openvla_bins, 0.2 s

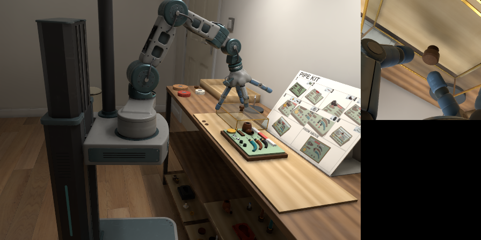R 293 -82 1248, 31 88 37, -7 -37 93, 32, tips 0 -25 157, 124 0 138, 0 26 157, -124 0 138. Base. Camera 474, 6 -93 -37

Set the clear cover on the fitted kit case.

128 128 130 128 128 128 50 128 128 128 128 128 128 128 128 128 128 128 128 128 128 128
